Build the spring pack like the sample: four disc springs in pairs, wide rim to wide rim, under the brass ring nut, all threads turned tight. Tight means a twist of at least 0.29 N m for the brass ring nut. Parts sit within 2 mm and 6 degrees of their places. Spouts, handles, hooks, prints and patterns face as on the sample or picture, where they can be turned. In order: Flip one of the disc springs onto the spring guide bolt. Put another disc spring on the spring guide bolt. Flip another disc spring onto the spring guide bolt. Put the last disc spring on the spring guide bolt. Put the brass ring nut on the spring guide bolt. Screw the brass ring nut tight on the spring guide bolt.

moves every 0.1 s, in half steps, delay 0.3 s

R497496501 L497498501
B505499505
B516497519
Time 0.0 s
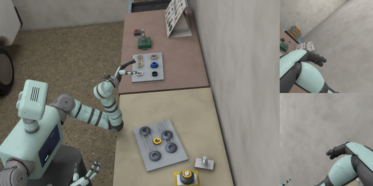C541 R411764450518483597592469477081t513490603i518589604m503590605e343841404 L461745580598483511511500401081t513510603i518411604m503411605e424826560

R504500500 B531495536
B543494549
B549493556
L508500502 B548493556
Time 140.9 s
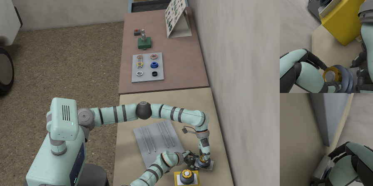C541 R530841497576560477529500596033t514509605i513570605m506538553e445796429 L538829494500600500476500597021t519483604i512437605m505462553e467789546

L495496497501512498500
L494496499501510498500
L494496499500508500500t491461482
hold
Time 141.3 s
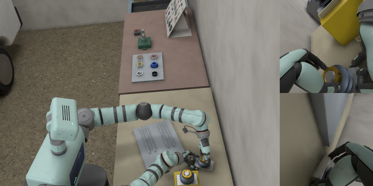C541 R530841497576560477529501596033t514509605i513570605m506538553e445796429 L538829494500600499479501598021t517483604i512437605m505462553e468789544

hold
Rt501533492i504466491 L496496500502496501500t495468489i506535487
Rt500512499i501488499 L496496500502488501500t497489498i502513498
Rt500499500i499500500 L496496500501486498500t501500500i500499500e497494516
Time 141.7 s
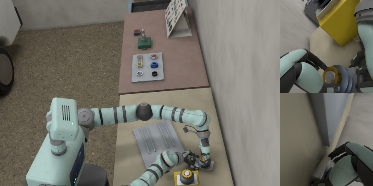C541 R530841497576560477529501596033t514509605i513570605m506538553e445796429 L538829494500600499482501598021t514483604i512437605m505462553e468789543

Rt500499500i499501500 L496496500501484498500t500501500
Rt500498500i500501500 L496496500500484500500t500501500i500498500
Rt501498500i501502500 L495496497497486501500t500502500i500498500
Rt501495499i501505500m500500501 L495496497500490500500t500506499i500495500m500500501
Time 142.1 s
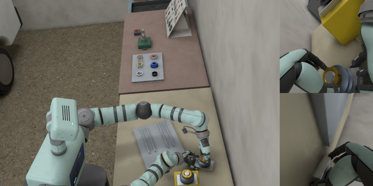C541 R530841497577560477528500596035t514508605i513572606m506538553e445796429 L538829494500600500474500596023t514485605i511436605m505462553e467788546

Rt500488499i500511500m500499505 L496494498500492500500t500510500i501490500m500501505
Rt500484499i500512499m500498506 L498478499t499511500i501488500m500502506
R495494497t500489499i500506499m500499506 L496462500i501493500m500501506
R489482499t499499500i500499500m500500505 L496446500t499503500i501499500m500500505
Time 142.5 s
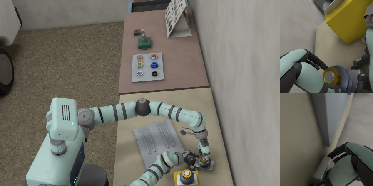C541 R530842497577560478527500596039t513505604i513575606m506538553e445795429 L537829494500600500463500593028t514488604i511432606m505462553e466788550

R481468502t499504501 L496434498
R479460503 L495418497
R476458504 L495408497
R463452507m500500501e505470485 L496422498
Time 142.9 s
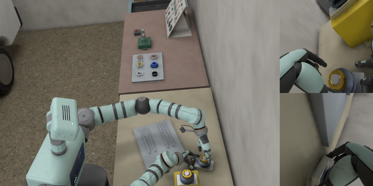C541 R529840497577560478527500596056t513491604i513583606m506536560e445795428 L538822495500600499461500592042t513498605i513422606m505464560e466784551

R452446512 L496446498
R455450511 L496472498
R463460507 L496490498
R479478503
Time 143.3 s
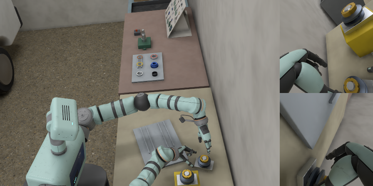C541 R523831498577560478527500596051t512495605i513580607m506536562e447789424 L537805494500600499462500592042t513498605i513423606m505464562e467776548

hold
hold
hold
hold
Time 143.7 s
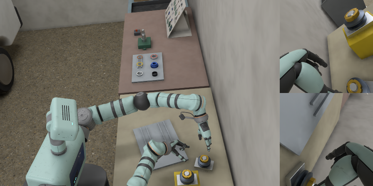C541 R516824500577560478527500596051t513495605i513580607m506536562e447785421 L537801494500600499462500592042t513498605i513423606m505464562e467774547

hold
hold
hold
hold
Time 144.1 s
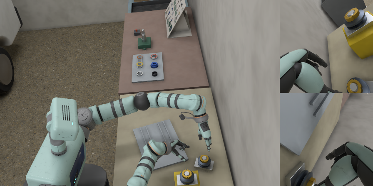C541 R516823500577560478527500596051t513495605i513580607m506536562e447785421 L538802494500600499462500592042t513498605i513423606m505464562e467774547

hold
hold
hold
hold
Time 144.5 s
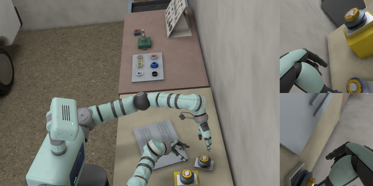C541 R516823500577560478527500596051t513495605i513580606m506536562e447785421 L538802494500600499462500592042t513498605i513423606m505464562e467774547

done
